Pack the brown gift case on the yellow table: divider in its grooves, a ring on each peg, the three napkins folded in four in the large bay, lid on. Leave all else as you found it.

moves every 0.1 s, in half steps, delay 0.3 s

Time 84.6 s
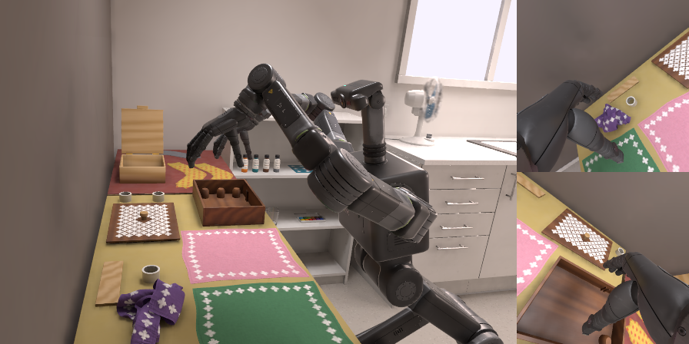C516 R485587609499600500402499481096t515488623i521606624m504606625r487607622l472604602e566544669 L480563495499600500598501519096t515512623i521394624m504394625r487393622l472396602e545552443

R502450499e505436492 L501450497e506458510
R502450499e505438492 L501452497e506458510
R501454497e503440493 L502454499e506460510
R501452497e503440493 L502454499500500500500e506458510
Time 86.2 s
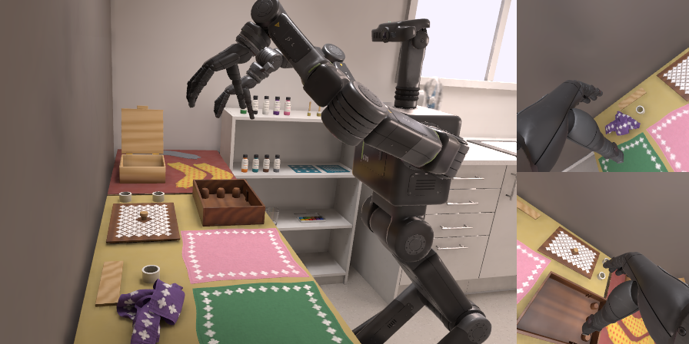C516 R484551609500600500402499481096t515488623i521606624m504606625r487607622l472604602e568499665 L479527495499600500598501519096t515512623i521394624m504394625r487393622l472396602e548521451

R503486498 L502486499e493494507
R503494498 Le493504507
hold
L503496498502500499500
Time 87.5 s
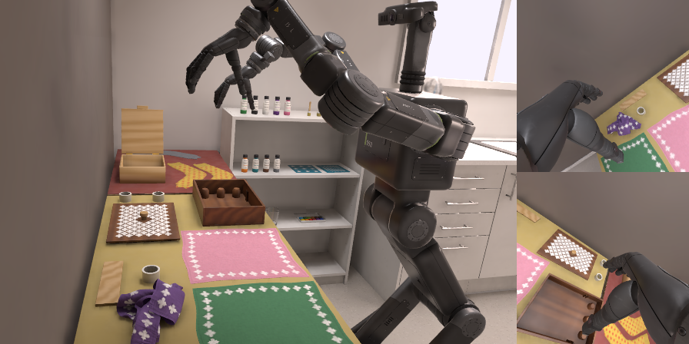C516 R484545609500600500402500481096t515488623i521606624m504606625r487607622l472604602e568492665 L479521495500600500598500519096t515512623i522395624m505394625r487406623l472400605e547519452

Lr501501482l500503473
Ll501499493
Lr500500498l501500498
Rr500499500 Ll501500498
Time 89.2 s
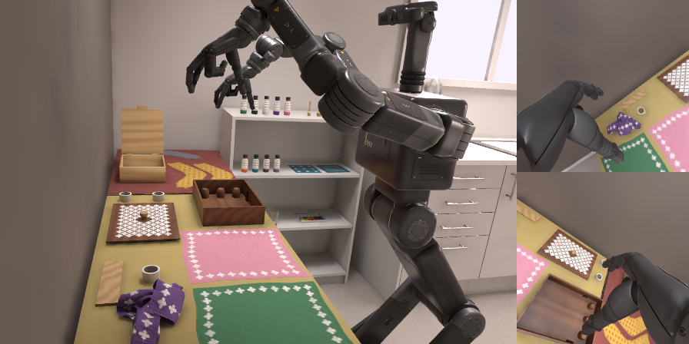C516 R484544608499600500402499481096t515488623i523606624m506606625r490540566l479539560e564492665 L479520494500600501598500519096t515512623i523394624m506394625r490460566l479461560e544519453

B552476516
B547479514
B537483511
R519490493 B523489507
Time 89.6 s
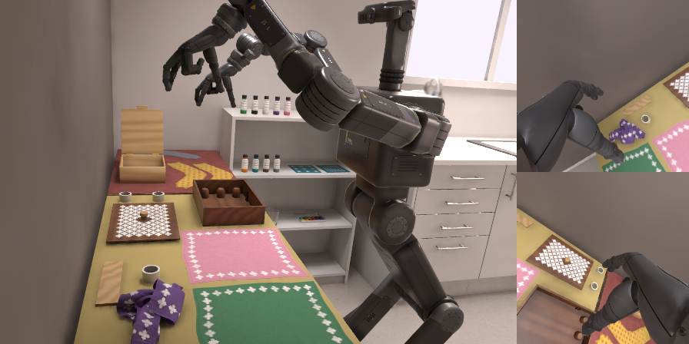C516 R460545609500600500403500477096t515488623i523606624m506606625r490540566l478539560e538492668 L459521494500600500597499523096t515512623i523394624m506394625r490460566l479461560e527519455

hold
hold
hold
hold
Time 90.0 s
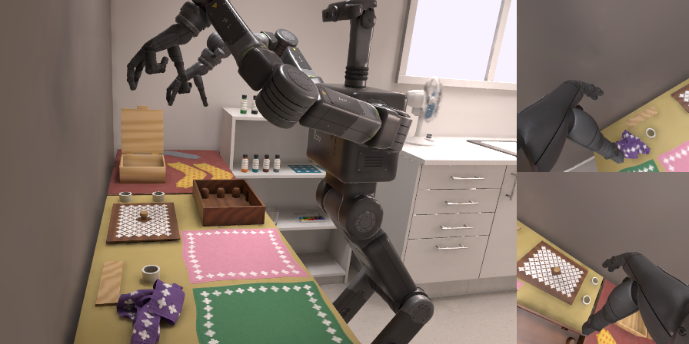C516 R443545608500600500403500474096t515488623i523606624m506606625r490540566l478539560e525492670 L445521494501600500597499526096t515512623i523394624m506394625r490460566l479461560e518519455

L489504502
hold
hold
hold
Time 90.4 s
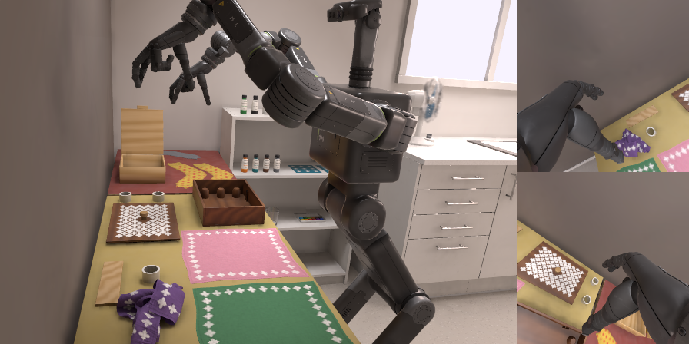C516 R446544608500600500403500474096t515488623i523606624m506606625r490540566l478539560e525492670 L449520494500600500597500526096t515512623i523394624m506394625r490460566l479461560e518519456

hold
hold
hold
R504514472500494500500t500504501i500493501m500496500 L490532495t500496501i500507501m500504500
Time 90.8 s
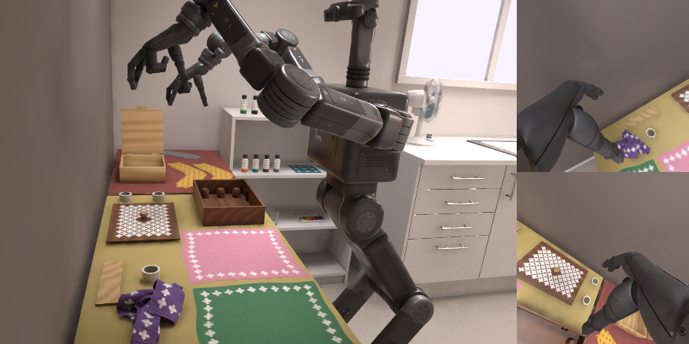C516 R444545608500600500403500474096t515488623i523606624m506606625r490540566l478539560e524492670 L447521494500600500597500526096t515512623i523394624m506394625r490460566l479461560e518519456

R509532443500488500500t500509501i500488501m500491500 L480566491t500491501i500512501m500509500
R518550414500482500500t500511501i501486500m500488500 L472602484t500489501i501514500m500512500
R520556399500478500500t500513500i501488500m500488500 L467614480t500487500i501512500m500512500
R521558393500476500500t500512500i500488500m500488500 L465622481t500488500i500505500m500512500
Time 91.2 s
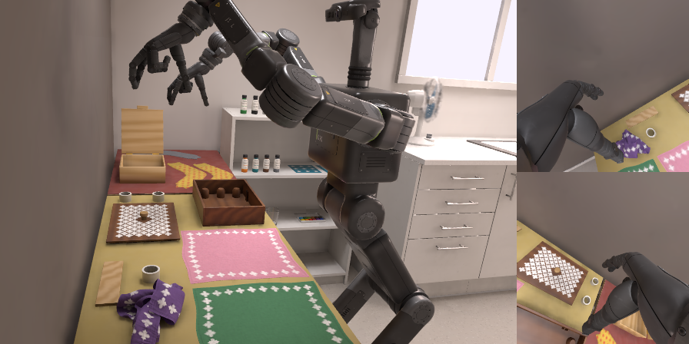C516 R445547605500600500404500472096t515490624i523600625m506604625r490540566l478539560e522491668 L446524494500600500597500526096t515510624i523400625m506396625r490460566l479461560e518522455

R521558396500476500500t500512500i500487500m500488500e437498447 L465622484500502500500t500494500i500506500m500510500e505564485
R518550411500480500500t500513500i500488500m500488500e438514460 L465622484t500494500m500505500
R515538432498484501500t500512500i500488500m500488500e446526477 L465622484t500495500i500502500m500501500
R510520463t500510500i500495500m500488500e468520489 L466622486t500485499i499506500m500505499r500500498l500499498
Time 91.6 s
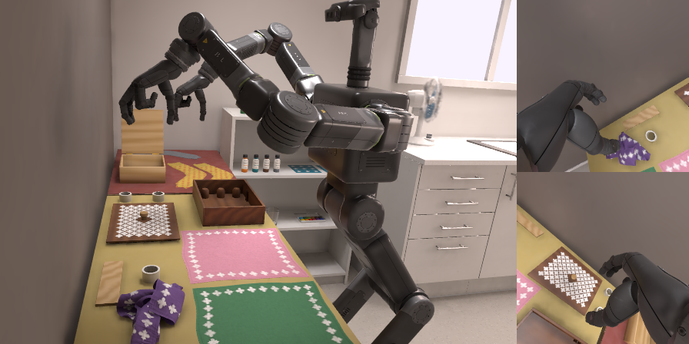C516 R448558586500600501409500458064t515506624i524583625m506588625r490540566l478539560e512487657 L439547490500600500597499526067t515494624i524413625m506412625r490460566l479461560e518536452

R506506487t500508500i500496500m500495500 L466622486t500498500i500502500m500502500r500500499l501500500
Rt500502500m500495500 L466622486t500503500i500499500r500500501
Rt500503500 L465620484m500498500r500500501l500500501
Rt500505499i499497499m500496499r500500499l501501499 L465620484501502502500m500499500
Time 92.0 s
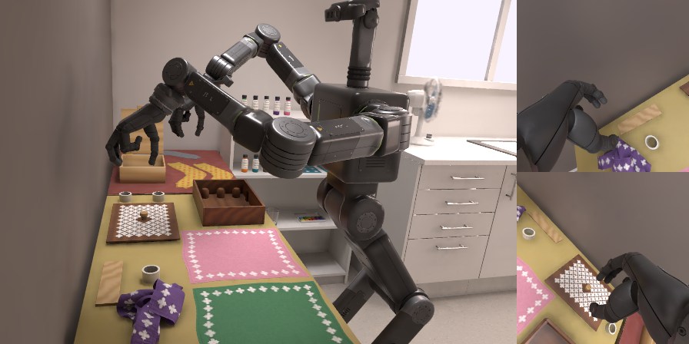C516 R451565574500600500413500450036t515520624i524571625m506572625r490540566l478539560e505490654 L432571487501600500597499525051t515484624i523419625m506418625r490460565l478461559e519547452

Rt500501500i499500500m500499500r500501500l501500500 L465622484
Rt499500500i500501500m500501500 L467624485
Rt500499500 L468622487e491544536
L477622489e492542537
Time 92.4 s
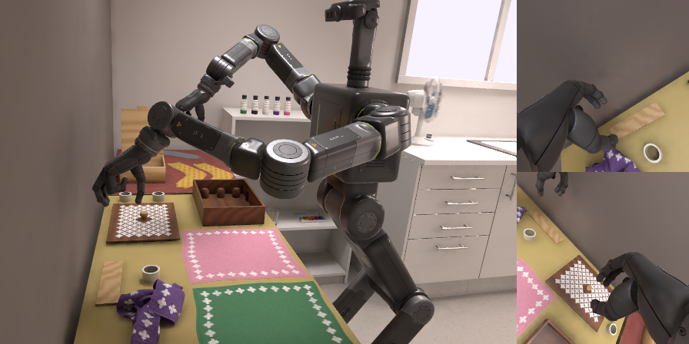C516 R451565575500600500413500450028t515525624i523568625m506568625r490540566l479539559e505490654 L424595484501600500597499524058t515489624i524417625m506417625r490460566l478461560e518559456

L484618493499500503500e495542538
L495604499
L500582500
L502544499
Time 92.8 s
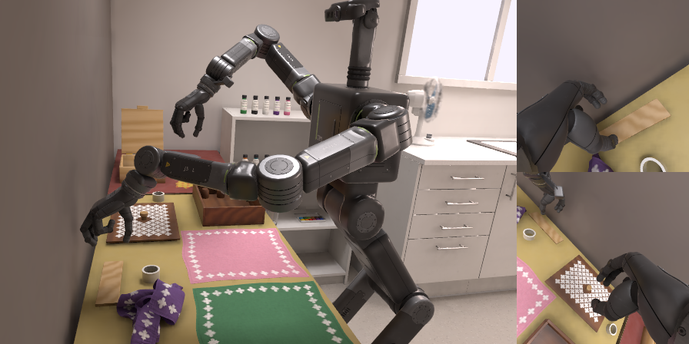C516 R451565575500600500413500450030t515524624i524570625m506570625r490541566l479539560e505490654 L419620482501600500597499524058t515489624i524416625m506417625r490460566l478461560e517567463

L502518499
hold
hold
hold
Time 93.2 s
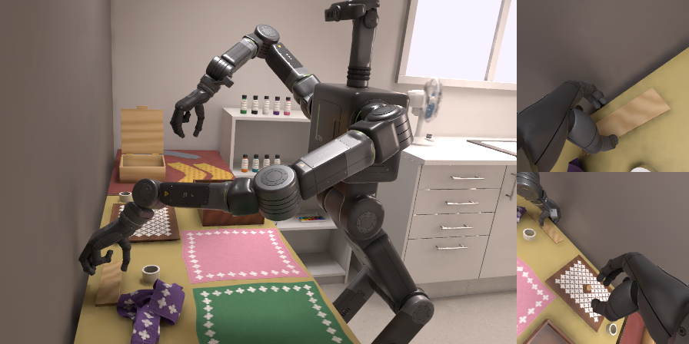C516 R451565575500600500413500450030t515524624i524570625m506570625r490541566l479539560e505490654 L418634482500600500597500524058t515489624i524416625m506417625r490460566l478461560e517572467

hold
L503496501
R503496498 L504494500
L503494498
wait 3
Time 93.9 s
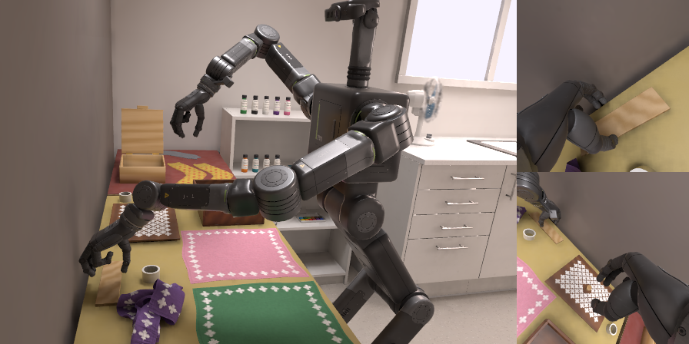C516 R451565575500600500413500450030t515524624i524570625m506570625r490541566l479539560e505490654 L418634482500600500597500524058t515489624i524416625m506417625r490460566l478461560e517572466

L503514501
L503532501
L503544501
L500538500
L502524499
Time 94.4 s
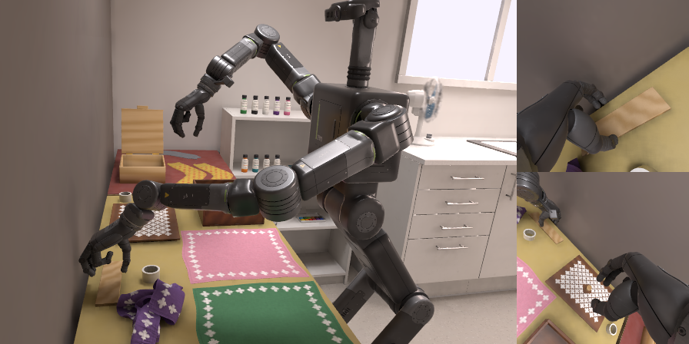C516 R451564574500600500413500450030t515524624i524570625m506570625r490541566l479539560e505490654 L418636482500600500597500524058t515489624i524416625m506417625r490460566l478461560e517573468

hold
hold
hold
L503504498
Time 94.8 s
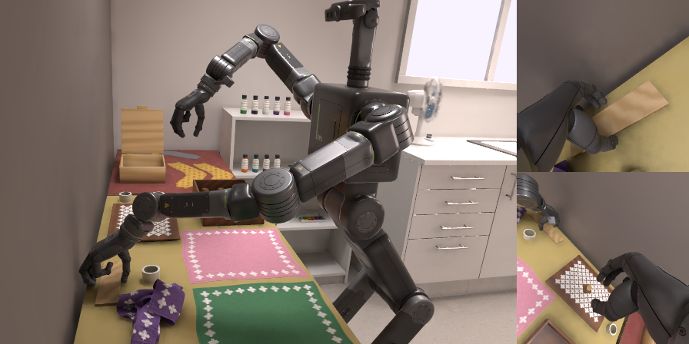C516 R451564575500600500413500450030t515524624i524570625m506570625r490541566l479539560e505490654 L418641482500600500597500524058t515490624i524417625m506417625r490460566l478461560e517575470

L503502498m501499501
hold
hold
L504502500m500498501
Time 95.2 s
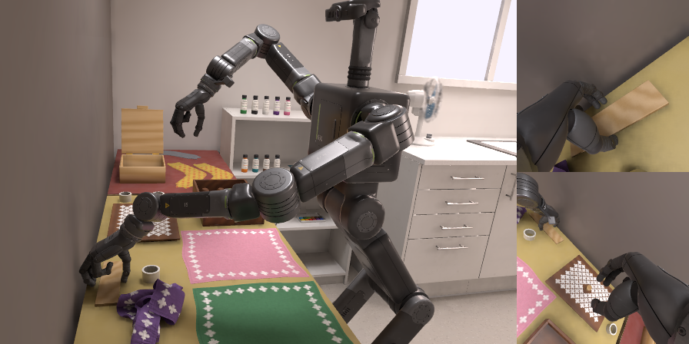C516 R451565574500600500413500450030t515524624i524570625m506570625r490541566l479539560e505490654 L418641482500600500597500524058t515490624i524417625m506418625r490460566l478461560e517575470

hold
Lt499499501m500497501
Lt499494500i500505500m500504500
Lt500495500m500505500
Li500505500
Lt500495500i500505500m500505500
Li500505500m500505500
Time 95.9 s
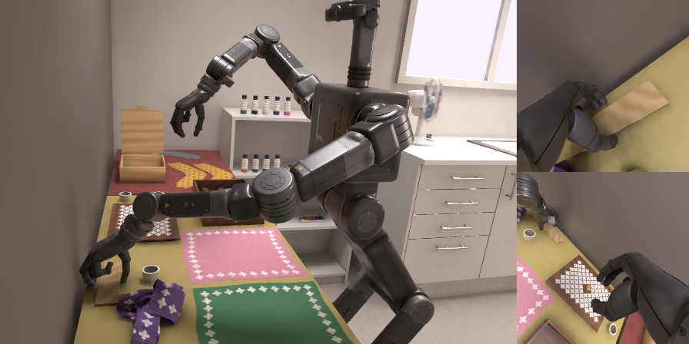C516 R451564575500600500413500450030t515524624i524570625m506570625r490541566l479539560e505490654 L418641482500600500597500524053t515488625i524420625m507420625r490460566l478461560e517575470

Li500505500m500505500
Lt500498500i500501500m500501500
Lt500496500r500500498l501500498
Lr500500497
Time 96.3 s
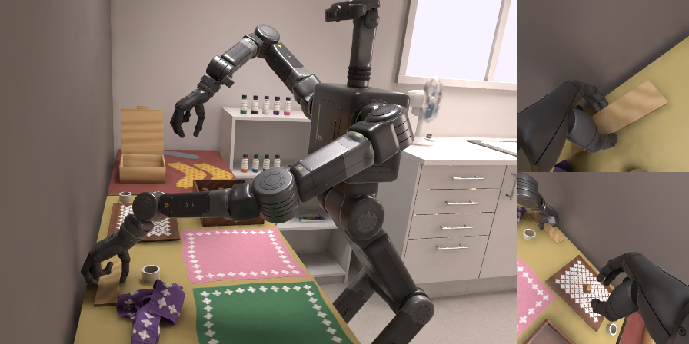C516 R451564574500600500413500450030t515524624i524570625m506570625r490541566l479539560e505490654 L418641482500600500597500524048t515487625i524425626m506424625r490460566l478461560e517574470

Ll500500497
Lr500499498
hold
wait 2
R500494504
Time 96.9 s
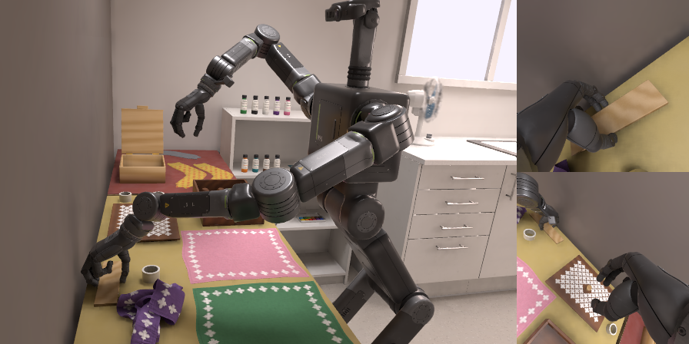C516 R451564575500600500413500450030t515524624i524570625m506570625r490541566l479539560e505490654 L418641482500600500597500524048t515487625i524424625m507424625r490459562l478461556e517574470

R495490515499504503500
R488484531499508503500
R483480545498510504500
R479474557499512505500
R479472569497514507500
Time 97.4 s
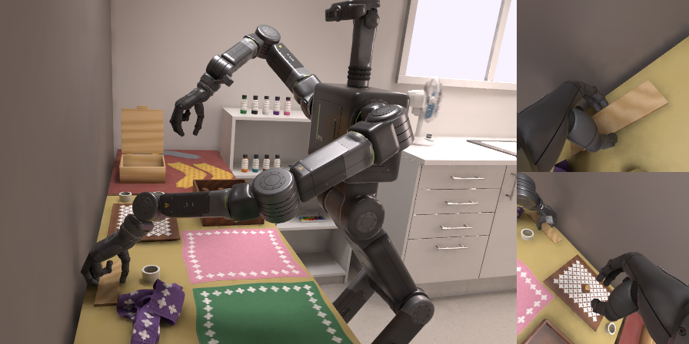C516 R449563577499600500412499453030t515524624i524570625m506570625r490541566l479539560e507491656 L418641482500600500597500524048t515487625i524424625m507424625r490459562l478461556e517574470

R478470579496518505500e542520549
R479472588493520504500e547528553
R482476593493520504500e549536557
R487482597490520504500e549552561
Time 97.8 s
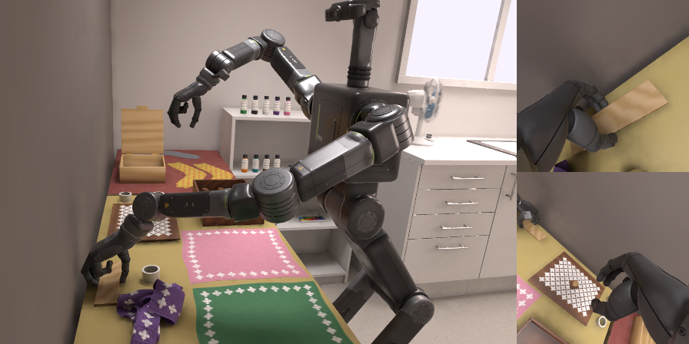C516 R445558590495600497408495461030t515524624i524570625m506570625r490541566l479539560e513495665 L418641482500600500597500524048t515487625i524424625m506424625r490459562l478461556e517574470

R493490596489518502500e548564560
R498500593486516499500e546576556
R501512582484514496500
R504522568482510494500
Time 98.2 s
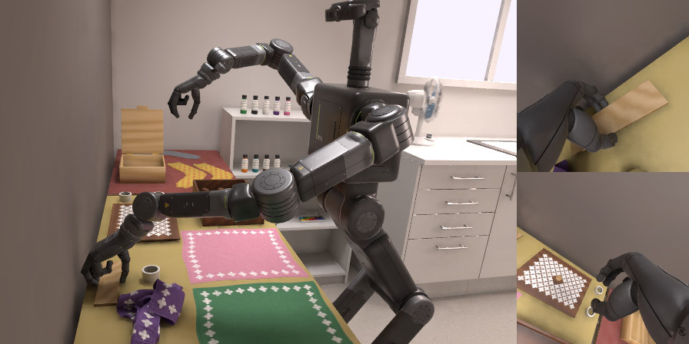C516 R441555609493599491404491474030t515524624i524570625m506570625r490541566l479539560e523504677 L418641482500600500597500524048t515486625i524424625m506424625r490459562l478461556e517575470

R506534548480506494500e518612533
R504542526477500493500e509616523
R498548501473498491500e494618509 Le503504501
R489550478469498491500e477624493
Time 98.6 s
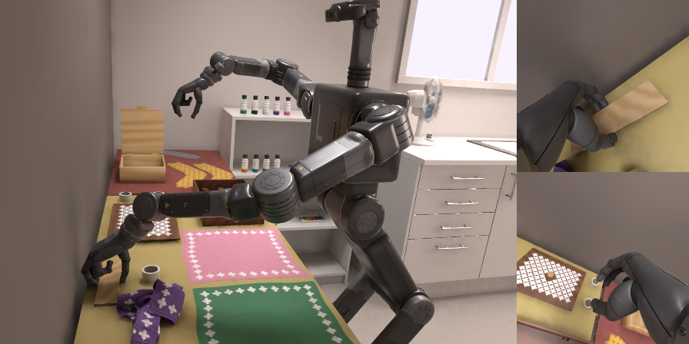C516 R441559623495598479402491483030t515524624i524570625m506570625r490541566l479539560e529524686 L418641482500600500597500524048t515486625i524424625m506424625r490459562l478461556e517575470

R477548455464498491500e464622480
R473546432463496490500e452620464
R470538406463492490500
R471528384466488490500
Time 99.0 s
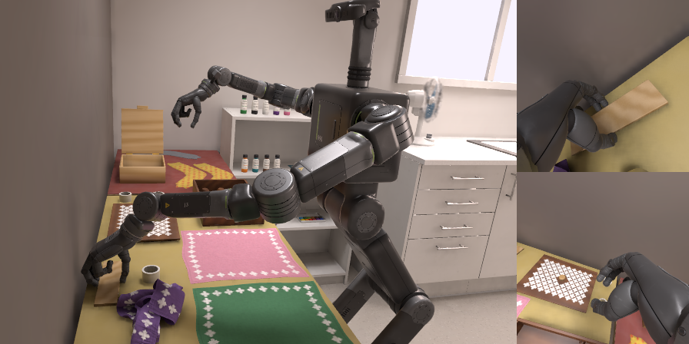C516 R440569620501591459402493483030t515524624i524570625m506570625r490541566l479539560e526548686 L418641482500600500597500524048t515486625i524424625m506424625r490459562l478461556e517575470

R478520364471482492500
R484510348477478493500
R490508342490476495500
R496510343505476497500
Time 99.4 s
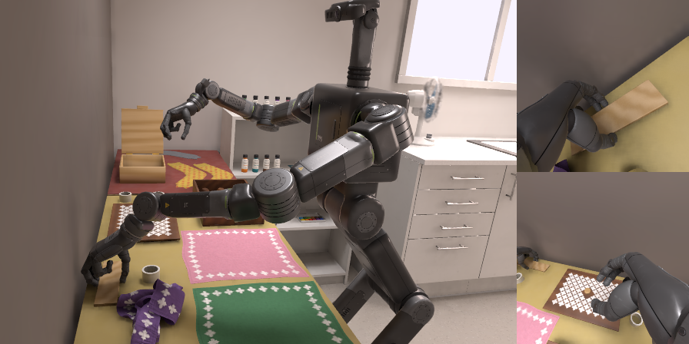C516 R434575598512579440403496476030t515524624i524570625m506570625r490541566l479539560e513568673 L418641482500600500597500524048t515486625i524424625m506424625r490459562l478461556e517575470

R501510349521476499500e411500397
R509502358528476504500e417482398
R514494365531478509500e423470397
R517486375532480513500e433464398 Lt501495500i500502500m500502500r500500499l501499499
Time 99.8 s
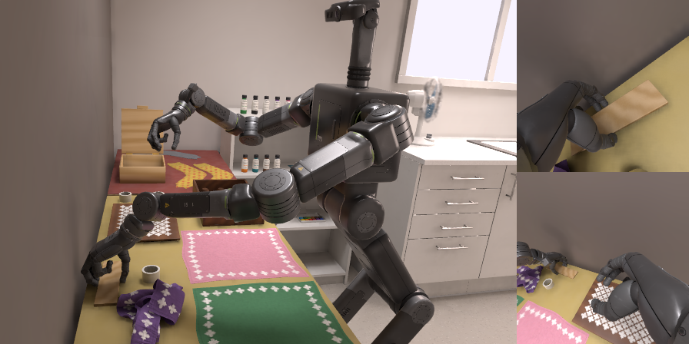C516 R434577568524579443408499460030t515524624i524570625m506570625r490541566l479539560e495575653 L418641482500600500597500524048t515486625i524424625m506424625r490459562l478461556e517575470

R519480385534482517500e441454403
R522476398533484520500e450450406
R521474412531488521500e459448415
R519472423529490520500e469448423
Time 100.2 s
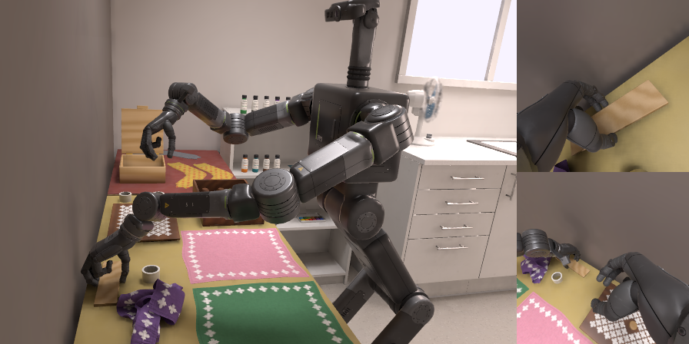C516 R436576544525591465415503447030t515524624i524570625m506570625r490541566l479539560e482568633 L418641482500600500597500524048t515487625i524424626m507424625r490459562l479460556e517575470

R517472436527492521500e476448430
R516474446524494520500e483452438
R514476458519496519500e489460451
R512478467515498517500e492466460
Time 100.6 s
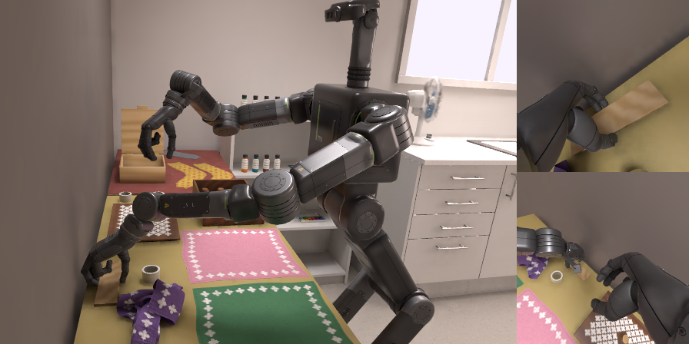C516 R439572529513598486419503442030t515524624i524570625m506570625r490541566l479539560e475558618 L418641482500600500597500524048t515487625i524424626m507424625r490459562l479460555e517575470

R509482476513498513500
R507486484508498509500
R504492491
R502496499501500502500
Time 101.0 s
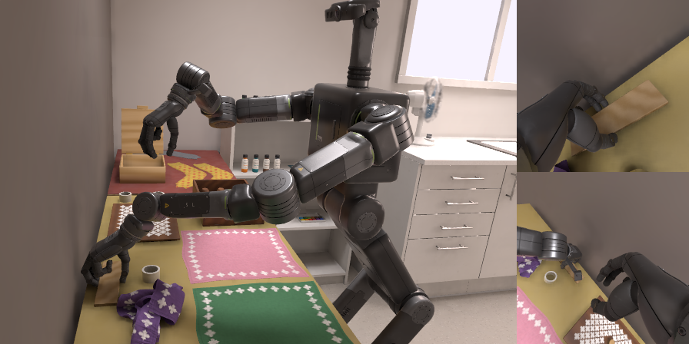C516 R441568522502600498420501440030t515524624i524570625m506570625r490541566l479539560e473550609 L418641482500600500597500524048t515486625i524424626m507424625r490459562l479460555e517575470

hold
hold
R503500501
hold
hold
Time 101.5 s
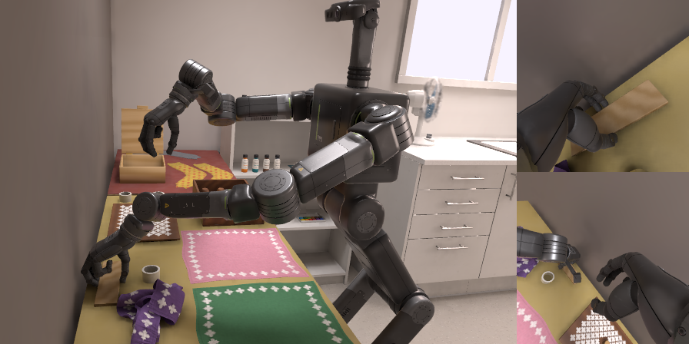C516 R441567521500600500420500440030t515524624i524570625m506570625r490541566l479539560e473549608 L418641482500600500597500524048t515487625i524424626m507424625r490459562l479460555e517575470

hold
hold
R501498502
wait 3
L503496501
L503488501
L503478501
L503466501e498482485
L503444501
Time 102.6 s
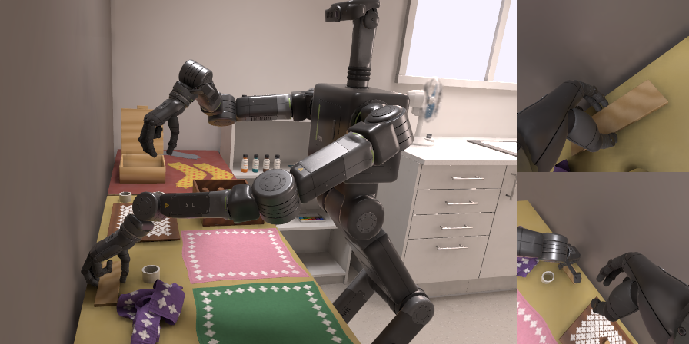C516 R441567521500600500420500440030t515524624i524570625m506570625r490541566l479539560e473550608 L418641482500600500597500524047t515486625i524424626m507424626r490459562l479460555e517575469

R504498502 L503422501
L506402506498500504500
L512396512495498510500
L525408522487494524500
